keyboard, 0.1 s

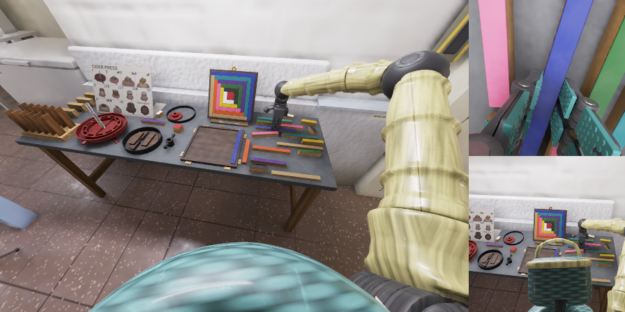R 244 614 805, 0 100 -1, 18 1 98, 21. Base. Camera 1347, 0 73 68, 100 0 0

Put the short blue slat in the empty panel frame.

> a1 r13 x8
